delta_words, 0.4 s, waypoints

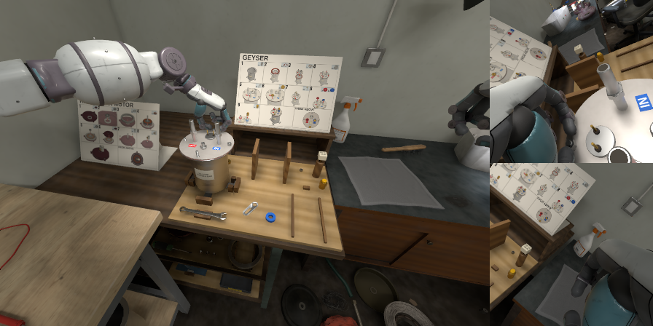R 472 211 329, -1 100 0, -1 0 100, 11, tips 24 36 133, 26 80 136, 9 54 93. L -115 355 625, -1 100 0, -98 -1 -18, 4, tips 18 -40 133, 33 -74 135, 9 -56 88. Base. Head 11 40. Camera 581, 0 64 77, 100 0 0

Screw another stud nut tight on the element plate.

R right 0 open 1t500500500m500500499 L right 0 close 4t507495500i494502500m500501504
